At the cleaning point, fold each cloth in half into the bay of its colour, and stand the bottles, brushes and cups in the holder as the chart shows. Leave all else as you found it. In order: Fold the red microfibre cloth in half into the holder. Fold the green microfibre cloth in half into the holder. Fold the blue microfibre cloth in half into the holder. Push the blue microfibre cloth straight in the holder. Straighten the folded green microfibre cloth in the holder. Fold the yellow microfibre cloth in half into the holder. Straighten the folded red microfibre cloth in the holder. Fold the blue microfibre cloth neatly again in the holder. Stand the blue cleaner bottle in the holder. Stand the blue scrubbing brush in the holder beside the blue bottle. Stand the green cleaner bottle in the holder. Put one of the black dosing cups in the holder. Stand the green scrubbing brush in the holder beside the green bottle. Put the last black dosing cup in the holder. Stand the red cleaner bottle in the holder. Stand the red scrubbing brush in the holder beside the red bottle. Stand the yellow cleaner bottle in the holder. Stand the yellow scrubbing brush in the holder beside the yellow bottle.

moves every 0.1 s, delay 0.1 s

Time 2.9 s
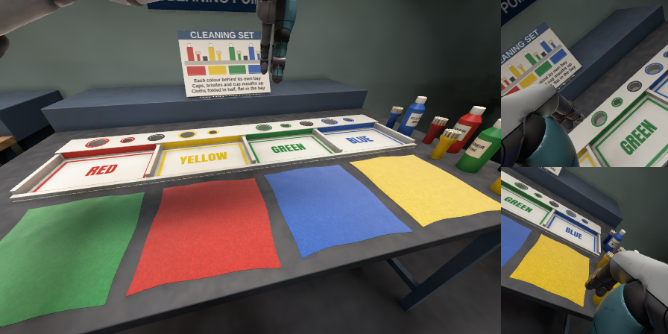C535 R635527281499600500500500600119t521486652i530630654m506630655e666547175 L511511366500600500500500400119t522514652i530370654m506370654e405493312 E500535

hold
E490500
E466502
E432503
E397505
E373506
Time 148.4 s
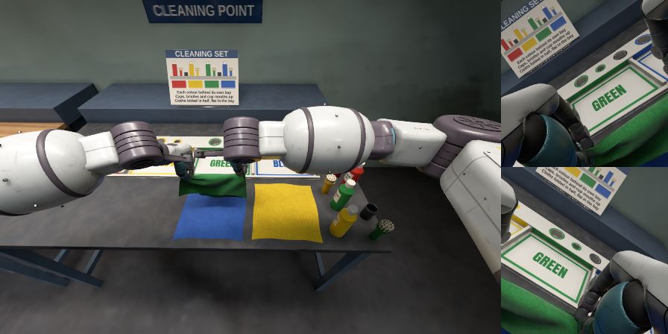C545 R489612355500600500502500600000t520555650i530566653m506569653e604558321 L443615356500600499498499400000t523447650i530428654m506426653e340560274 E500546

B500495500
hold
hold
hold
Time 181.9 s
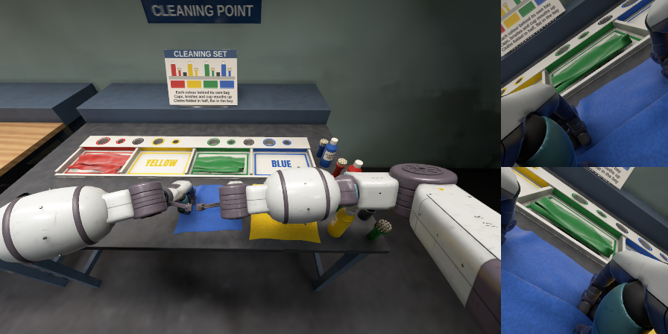C545 R484653346500600501503499600016t522543651i530578653m506582653e598586316 L437652348500600501497501400025t522461651i529418654m505413653e339573263 E500546

R500506498t500499500i500499500 Lt500495499i500504499m501506500
R500506498t500503500i500497500m500496500 L499506498t500493498i500505499m501507499
Rt500505499i500496499m500495499 Li500505499m500508499
R500505498t500506498i500496499 Lm500507499
Rt500507498i500496499m500494499 Lt500498500m500507499
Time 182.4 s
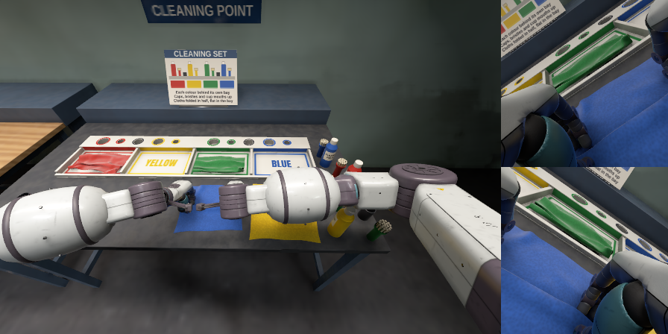C545 R484653346500600501503499600015t522543651i530575653m506582654e598586316 L437652348500600501497501400016t522455650i529424653m506414654e339573263 E500546

Li500501500
Lt500498500i500501500m500507499
Rm500494499 Li500502500
Rt500501500 Lt500498500m500508500
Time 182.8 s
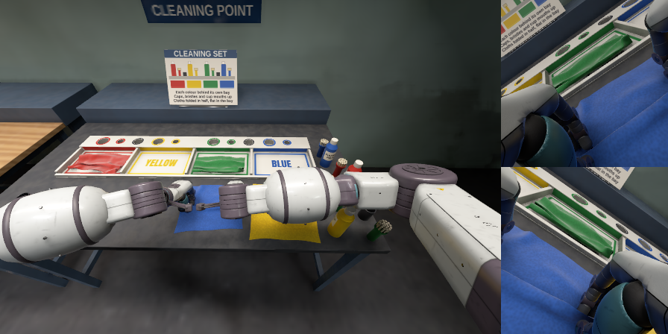C545 R484653346500600501503499600006t522550650i530572652m506581653e598585315 L437652348500600501497501400013t522453650i529425653m506415654e339573263 E500546

Ri500499500m500494499 L499505497
Rt500502500 Lt500498500i500502500
Rt500501500 Lt500498500m501508499
Li500502499
Rt500499500i500500501m500495500 Lt500498499i500502499m500508498
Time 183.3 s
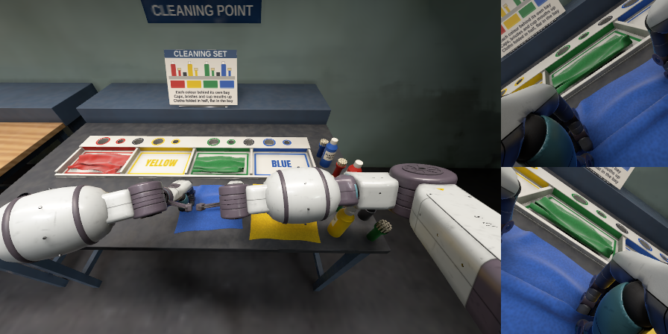C545 R484653346500600501503499600004t522550650i530572652m505579653e598586315 L437652348500600501497501400007t522451650i529428653m506418654e339572263 E500546

Rt500498501i500501501 Lt500498500i500502500
Lt500499500i500500501
Rt500500501i500499500 Lt500501501
Rt501507498i500495498m501493499 Lt500503501i500499500m500505500
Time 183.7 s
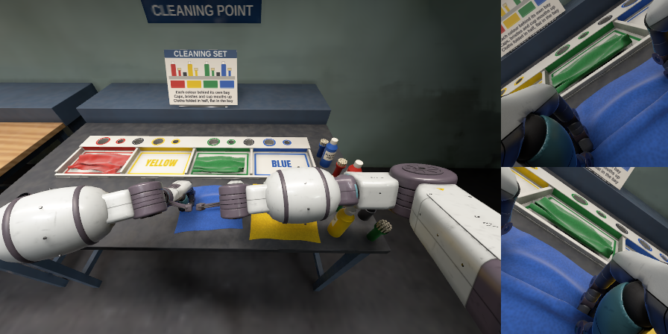C545 R484653346500600501503499600006t522549651i530572653m505578654e598585315 L437652348500600501497501400003t523449650i529429653m505421653e339573263 E500546

R500504497t501511496i500492497m501491498 Lt499505502i500498501m501504501
Rt501511496 Lt499506502i500497501
Rt501511496i500492498m500492498 Li500497501m500503500
Lt500504501m500503500
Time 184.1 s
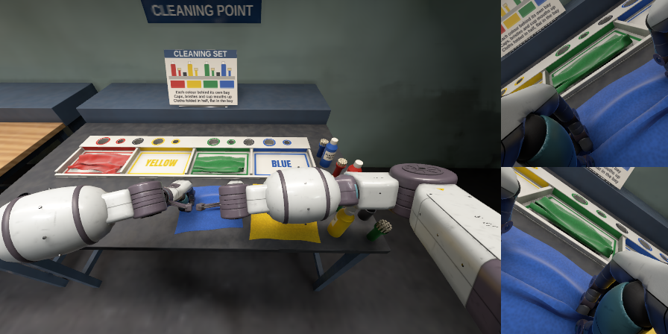C545 R484653346500600501503499600002t522551650i530571653m506575653e598586315 L437652348500600501497501400009t522454652i529427653m506422654e339572263 E500546

Rt501511496i499491497m500494498
Rm500494498 Lt500503501i500499501
Rt501511496i499490496
Li500499501
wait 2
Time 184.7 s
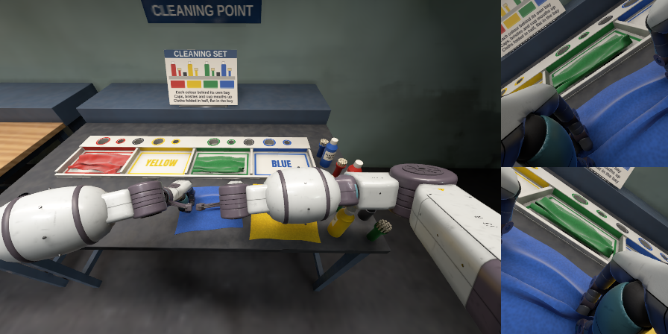C545 R483653346500600500503500600000t522551650i529572653m506572653e599586315 L437652348500600501497501400012t522456653i529426654m506422655e339572263 E500546

hold
L499505498t500503500i501498500
Lt500506501i501495501m500499500
L500504499t500504501i500497501m500501500
L500502499498500499500t500507501i500494501m500497500
L500502500t500512500i500489500m500494500
L500501501t500515500i500484500m500489500
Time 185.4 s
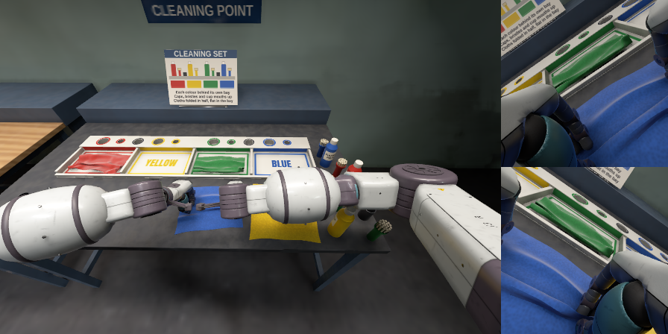C545 R483653346500600500503500600000t522551650i529572653m506572653e599586315 L437651348500600501497501400016t521459653i530425655m506421655e339572263 E500546

L500501501499499500500t500514500i500485500m500488500
Li500488500m500489500
Lt500501500i500497500
Lt500497500i500501500
